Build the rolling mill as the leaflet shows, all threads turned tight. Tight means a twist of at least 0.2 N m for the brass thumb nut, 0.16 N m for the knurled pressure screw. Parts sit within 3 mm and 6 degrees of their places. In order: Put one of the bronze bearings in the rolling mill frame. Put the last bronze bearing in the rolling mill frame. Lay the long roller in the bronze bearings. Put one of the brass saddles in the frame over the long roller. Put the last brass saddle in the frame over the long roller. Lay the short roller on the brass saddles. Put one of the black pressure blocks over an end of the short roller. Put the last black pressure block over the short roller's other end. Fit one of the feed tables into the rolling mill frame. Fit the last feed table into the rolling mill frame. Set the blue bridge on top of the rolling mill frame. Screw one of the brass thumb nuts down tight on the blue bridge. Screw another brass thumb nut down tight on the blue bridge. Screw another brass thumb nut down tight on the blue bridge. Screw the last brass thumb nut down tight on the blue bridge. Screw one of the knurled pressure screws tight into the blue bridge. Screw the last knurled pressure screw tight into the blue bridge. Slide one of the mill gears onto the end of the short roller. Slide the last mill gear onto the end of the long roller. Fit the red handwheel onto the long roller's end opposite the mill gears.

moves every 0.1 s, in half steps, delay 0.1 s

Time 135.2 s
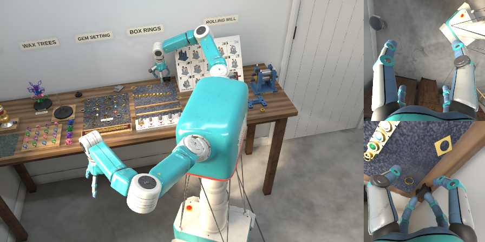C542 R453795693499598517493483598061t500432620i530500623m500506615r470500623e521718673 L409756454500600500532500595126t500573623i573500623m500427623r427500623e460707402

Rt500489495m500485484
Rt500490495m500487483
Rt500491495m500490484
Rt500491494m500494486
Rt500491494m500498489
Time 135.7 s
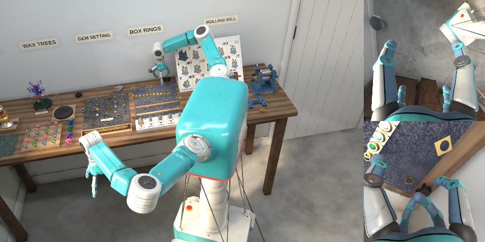C542 R453795693499598517493483598060t500411612i530500623m500485593r470500623e521718673 L409756454500600500532500595126t500573623i573500623m500427623r427500623e460707402

R504498502t500492493m500500491
R512506516t500493494
R523518530
R531530539
R532536541m500500499
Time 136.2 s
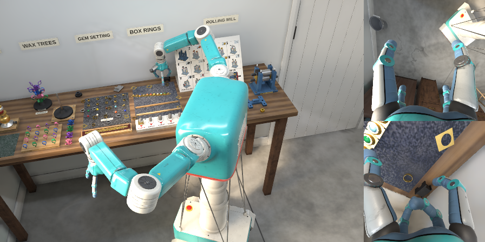C542 R455797697499598517493483598066t500403607i530500623m500483580r470500623e522719673 L409756454500600500532500595126t500573623i573500623m500427623r427500623e460707402

R521536527
R510534510
R503520500
hold
hold
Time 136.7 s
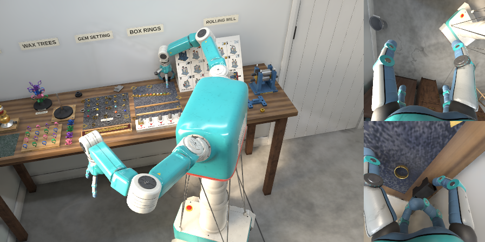C542 R460806703499599517493483598068t500402606i530500623m500483579r470500623e523723674 L409756454500600500532500595126t500573623i573500623m500427623r427500623e460707402

Ri491500500r509500500
Ri490500502r510500502
Ri485500498r515500498
Ri483500496r517500496
Ri481500493r519500493
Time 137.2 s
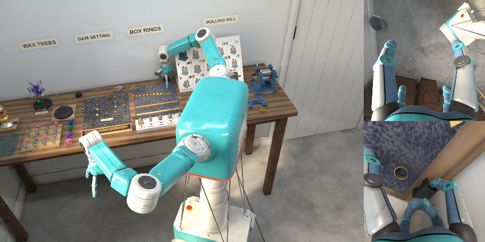C542 R460806703499599517493483598068t500402606i522500624m500483579r478500624e523723674 L409756454500600500532500595126t500573623i573500623m500427623r427500623e460707402

Ri480500491r521500490
Ri480500490
hold
hold
R499480498
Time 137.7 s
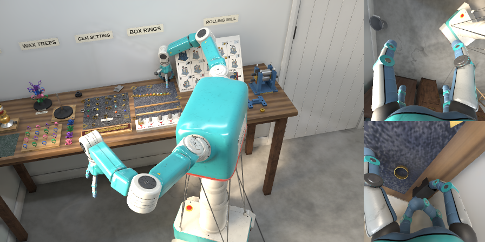C542 R460806703499599517493483598068t500401606i520500624m500483579r479500624e523723674 L409756454500600500532500595126t500573623i573500623m500427623r427500623e460707402

R494464492
R476466473
R462480454
R458500449
R462510458e460502491
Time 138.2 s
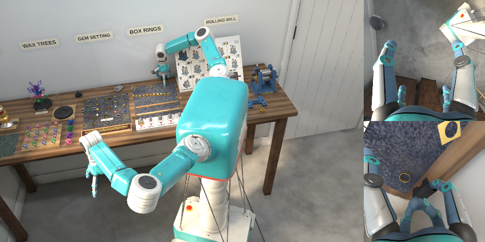C542 R455801697499599517493483598068t500401606i520500624m500483579r479500624e521721674 L410756454500600500532500595126t500573623i573500623m500427623r427500623e460707402

R479520476
R494524492
R502516499
hold
hold
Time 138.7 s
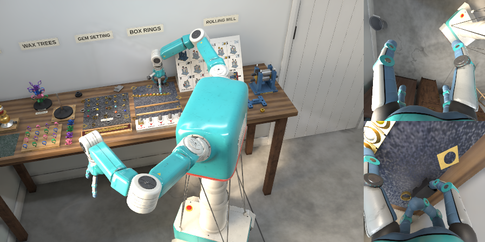C542 R449806692499598517493483598068t500401606i520500624m500483579r479500624e515723672 L410756454500600500532500595126t500573623i573500623m500427623r427500623e460707402

hold
Rt500511509i513500500r487500500
Rt500499499i512500499r488500499
Rt500496497r489500499
R502498499i508500500r492500500
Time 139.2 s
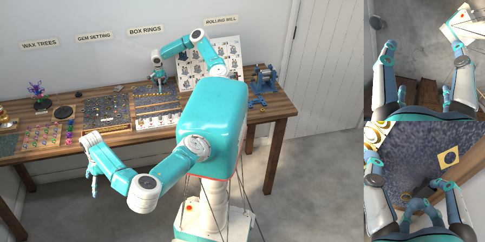C542 R449806692499598517493483598063t500406610i526500624m500483579r474500624e515723672 L409756454500600500532500595126t500573623i573500623m500427623r427500623e460707402

R502498499i502500500r498500500
Rt500501500i499500500r501500500
Rt500501500r503500500
Rt500500499i498500500
hold
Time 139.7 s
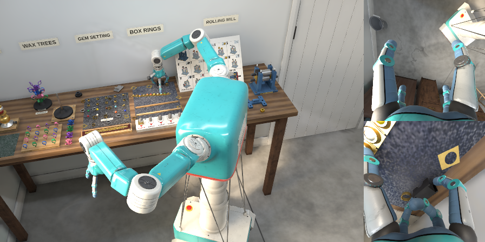C542 R449806691499598517493483598067t500403607i531500623m500483579r469500623e515723673 L409756454500600500532500595126t500573623i573500623m500427623r427500623e460707402

hold
R500484500
R500474500t500494495
R500470500
R502474499
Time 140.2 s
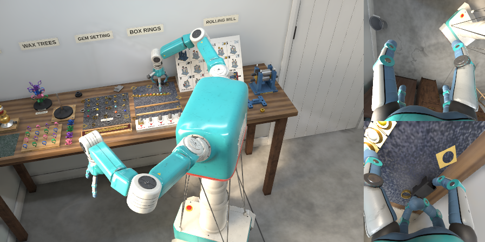C542 R449804692499598517493483598066t500403607i530500623m500483579r470500623e515722673 L409756454500600500532500595126t500573623i573500623m500427623r427500623e460707402

R500482497t500500499
Rt500501501
Rt500501500
R501498502t500498498
Rt500515512i517500500m500509517r482500500
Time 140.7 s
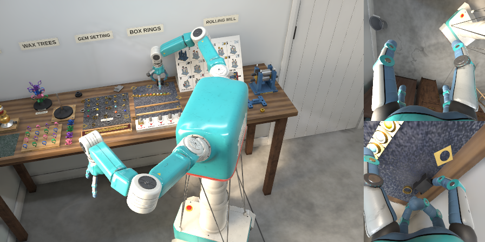C542 R449800691499598517493483598068t500401605i530500623m500483579r470500623e516720672 L409756454500600500532500595126t500573623i573500623m500427623r427500623e460707402

Rt500535516m500544541
Rt500536515m500564541
Rt500527507
R502498499500502500500t500520501
R502492499497516502500t500515501
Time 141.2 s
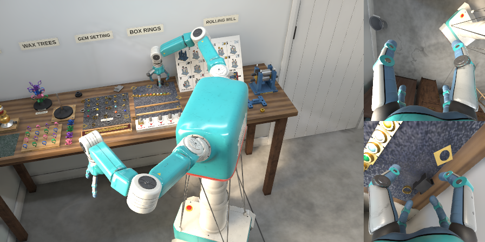C542 R449800691499598517493483598082t500438623i546500623m500533622r454500623e516721672 L410756454500600500532500595126t500573623i573500623m500427623r427500623e460707402

R500486500492532506500t500510500i501500500
R500482503488550507500
R502480503485562507500
R501478502485568504500
R501480502487566503500e495492496
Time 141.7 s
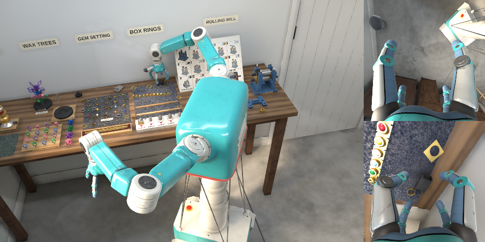C542 R449798692499600509528491596081t500452623i547500623m500547623r453500623e517720673 L410756454500600500532500595126t500573623i573500623m500427623r427500623e460707402

R501484502488552501500
R501488502491536502500
R500494500496520501500
hold
hold
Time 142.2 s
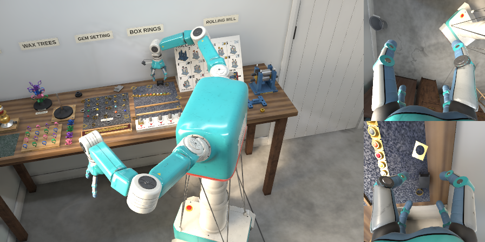C542 R449794692500600500565500576081t500452623i547500623m500547623r453500623e516720672 L410756454500600500532500595126t500573623i573500623m500427623r427500623e460707402

hold
hold
hold
R503520500t500504500i496500500m500496500r504500500
R503544500t500505500i495500500m500495500r505500500
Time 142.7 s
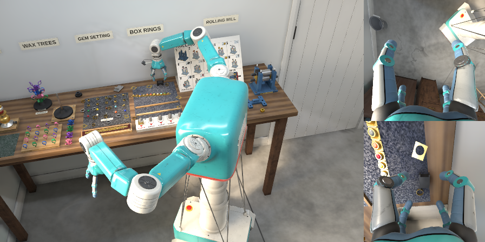C542 R449795692500600500565500576081t500452623i547500623m500547623r453500623e516720672 L410756454500600500532500595126t500573623i573500623m500427623r427500623e460707402

R501550502m500495500
R500542500t500505500i495500500m500495500r505500500
R502524499t500505500i495500500m500495500r505500500
Rt500505500i495500500m500495500r505500500
Rt500505500i495500500m500495500r505500500
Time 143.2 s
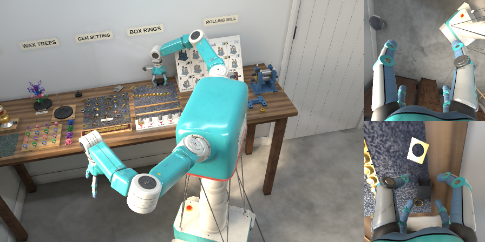C542 R449806692500600500565500576068t500459623i541500623m500541623r459500623e513724672 L409756454500600500532500595126t500573623i573500623m500427623r427500623e460707402

Rt500505500i495500500m500495500r505500500
Rt500505500i495500500m500495500r505500500
Rt500505500i495500500m500495500r505500500
Rt500505500i495500500m500495500r505500500
Rt500505500i495500500m500495500r506500500
